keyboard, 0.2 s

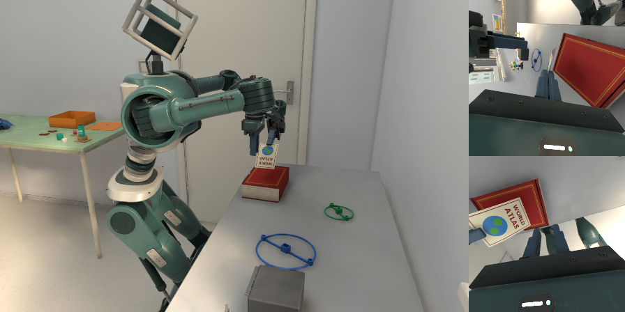R 69 412 1194, 0 100 0, -32 0 -95, 25. L 137 425 1316, -26 50 -83, 17 87 47, 0. Base. Camera 611, 0 34 94, 100 1 0

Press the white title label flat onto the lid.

L> z2
